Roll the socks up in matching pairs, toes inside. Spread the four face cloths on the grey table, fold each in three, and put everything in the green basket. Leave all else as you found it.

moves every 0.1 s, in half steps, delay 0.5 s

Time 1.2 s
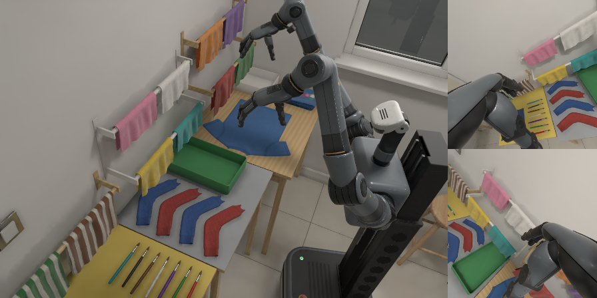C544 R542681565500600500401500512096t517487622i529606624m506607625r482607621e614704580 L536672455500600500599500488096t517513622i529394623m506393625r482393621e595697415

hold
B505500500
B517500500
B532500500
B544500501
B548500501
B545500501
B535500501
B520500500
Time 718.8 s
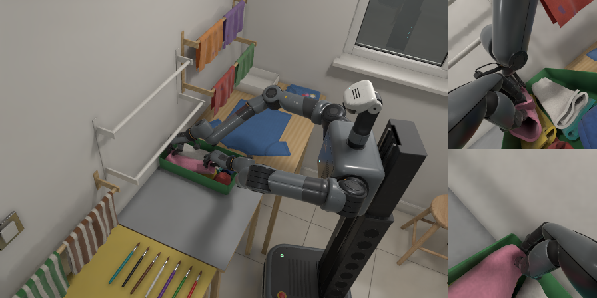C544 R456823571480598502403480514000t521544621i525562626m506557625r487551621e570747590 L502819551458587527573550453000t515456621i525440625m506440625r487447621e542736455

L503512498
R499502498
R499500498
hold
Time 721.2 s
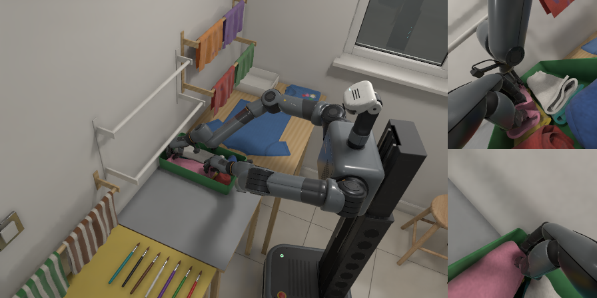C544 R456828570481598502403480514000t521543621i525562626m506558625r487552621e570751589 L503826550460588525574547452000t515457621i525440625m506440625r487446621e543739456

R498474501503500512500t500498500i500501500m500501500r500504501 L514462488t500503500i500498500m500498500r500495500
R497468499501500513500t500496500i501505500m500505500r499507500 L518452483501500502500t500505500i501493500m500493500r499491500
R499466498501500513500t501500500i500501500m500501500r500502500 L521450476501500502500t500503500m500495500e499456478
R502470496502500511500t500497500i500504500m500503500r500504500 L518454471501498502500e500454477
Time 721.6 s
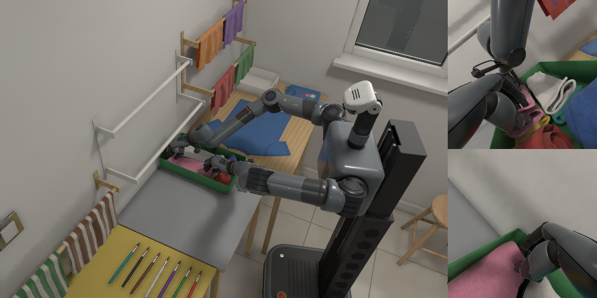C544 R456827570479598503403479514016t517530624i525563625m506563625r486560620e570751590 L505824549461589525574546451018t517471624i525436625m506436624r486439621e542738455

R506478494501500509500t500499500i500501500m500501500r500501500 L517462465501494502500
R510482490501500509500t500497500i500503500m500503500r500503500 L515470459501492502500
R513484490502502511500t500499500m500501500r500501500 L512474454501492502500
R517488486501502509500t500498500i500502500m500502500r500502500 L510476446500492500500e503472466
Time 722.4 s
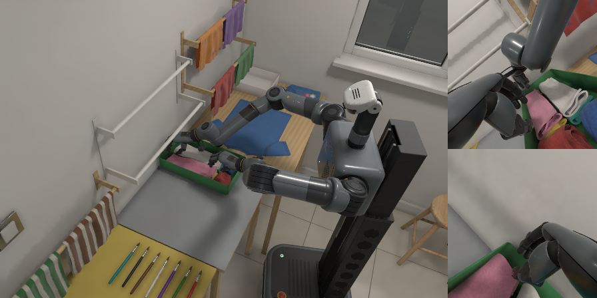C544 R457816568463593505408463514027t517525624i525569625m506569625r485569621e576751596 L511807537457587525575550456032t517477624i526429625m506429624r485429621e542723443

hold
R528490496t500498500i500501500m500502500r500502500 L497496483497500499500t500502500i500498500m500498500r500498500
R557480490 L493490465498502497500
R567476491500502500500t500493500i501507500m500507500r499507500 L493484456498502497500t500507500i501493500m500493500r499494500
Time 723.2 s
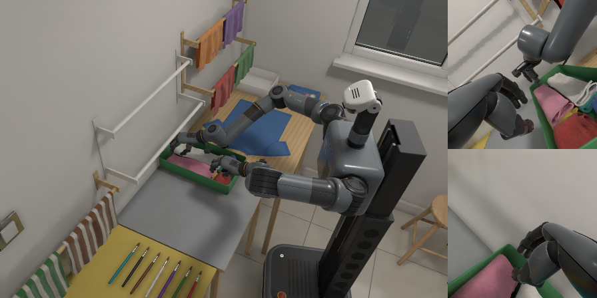C544 R468812565459591506410459514032t516523624i526571625m506572625r485572621e582750602 L512803524458588523577548457035t517479624i526428625m506427624r485427621e543718434

R560472484t500499500i500501500m500501500r500501500 L492484447497502495500t500502500i500498500m500499500r500499500e521504428
R559472482499502494500t500494500i501506500m500505500r499506500 L491484445497502495500t500507500i501493500m500493500r499494500e525500432
R557470483498502489500t500499500i500501500m500501500r500501500 L489484444496502493500t500502500i500499500m500499500r500499500e531504429
R555468484499502487500t500493500i501506500m500507500r499507500 L488484443496502493500t500507500i501494500m500493500r499493500
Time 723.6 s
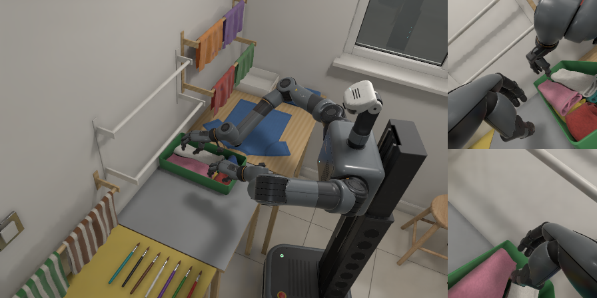C544 R481806563459591506410459515041t516518624i526576625m506576625r485576621e590745608 L510800513462590522577544454045t517484624i526422625m506422624r485422621e546714422

R556466481499502487500t500498500i500501500m500501500r500501500 L487484438496502493500t500502500i500499500m500498500r500498500
R555466480497502488500t501493500i501506500m500506500r499506500 L489482437496502493500t500507500i501493500m500493500r499493500e545496437
R555464480497502488500t501498500i500502500m500502500r500502500 L488480435496502493500t500502500i500498500m500498500r500498500e548496440
R555462480497502488500t500493500i501507500m500507500r499507500 L486480432496502493500t500507500i501493500m500493500r499493500e553494444
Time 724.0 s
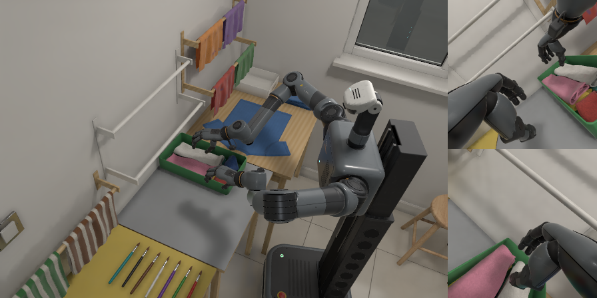C544 R495800559464593506409463517050t516514624i527580625m506580625r484581621e597739612 L508797501467592520579539452056t517489624i527417625m506417624r484417621e551714406

R549464481498502489500t500489500i501511500m500511500r499511500 L488482435496502493500t500510500i501490500m500490500r499490500e551500452
R531480489t500484500i501516500m500516500r499513500 L492490463t500515499i501486500m500485500r499488500e531502470
R510494497500500496500t500483498i501513500m500518500r498517500 L497496488t500514498i501488499m500485500r499488500e509500492
Ri501508499m500512499 L498500501
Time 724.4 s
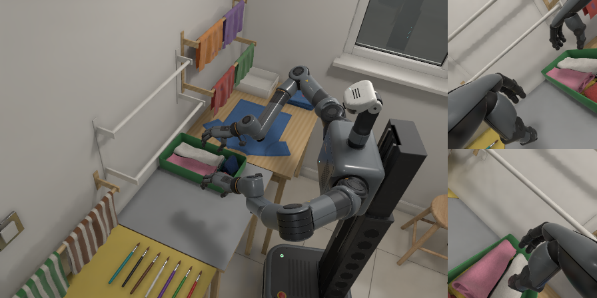C544 R506793556471596505406471519060t517508624i527585625m506585625r484585621e603732614 L506793489471594518580534450066t517494624i527412625m506412625r484412621e561713392

Ri501505498 Li500496499r499493500
R500500500
hold
R501496497 L501500497
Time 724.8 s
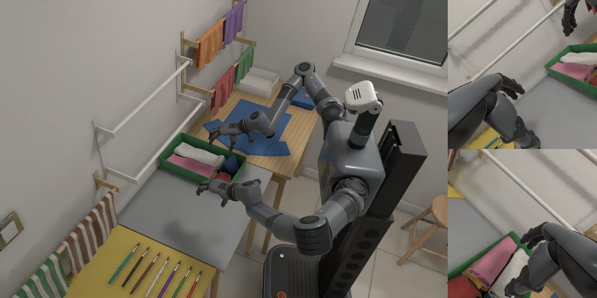C544 R513788553476597505405476520091t517493623i529601625m506601625r483599621e606728615 L505791479474595517580531449094t516508623i529398625m506398625r483400621e569713385

hold
L499500498
hold
R500498500
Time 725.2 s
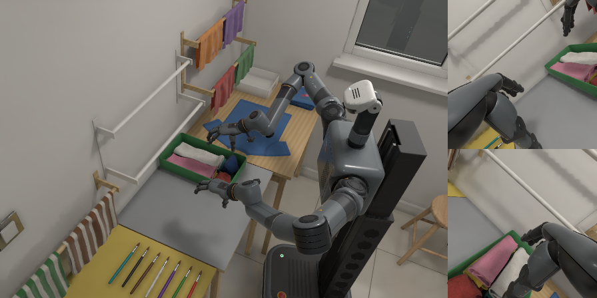C544 R513788553477597504405476520096t517487622i529602625m506607624r482607621e606728615 L504791480474595517580531449096t516512622i529396624m506393625r482393621e568713385

hold
hold
R500500500
hold
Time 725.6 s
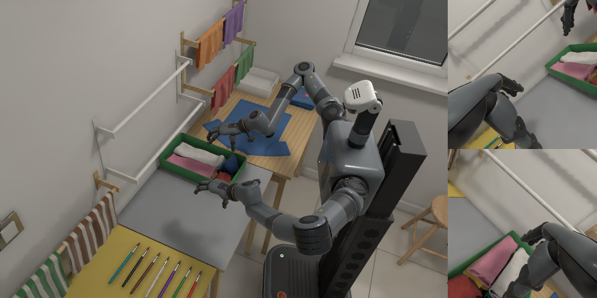C544 R513788553477597504405476520096t517487622i529602625m506607624r482607621e605728614 L504791479474595517580531449096t516512622i529396624m506393625r482393621e569713385

hold
hold
hold
hold
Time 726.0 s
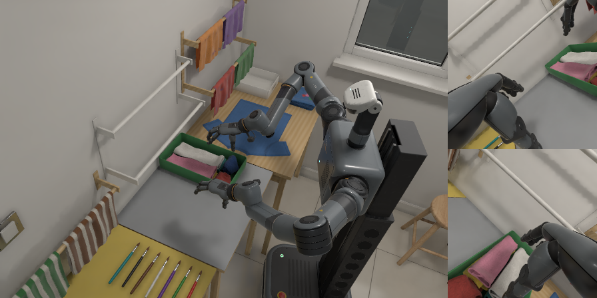C544 R513788553477597504405476520096t517487622i529602625m506607624r482607621e605728614 L504791479474595517580531449096t516512622i529396624m506393625r482393621e569713385

hold
hold
hold
hold
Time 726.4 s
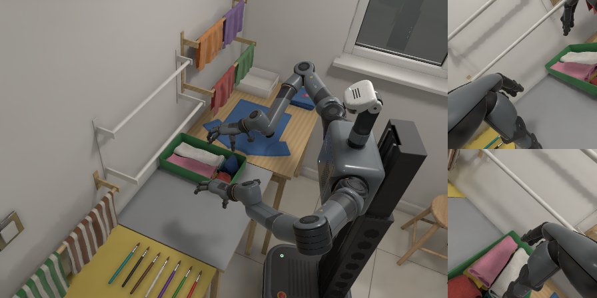C544 R513788553477597504405476520096t517487622i529602625m506607624r482607621e605728614 L504791479474595517580531449096t516512622i529396624m506393625r482393621e569713385

hold
hold
hold
hold
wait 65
done
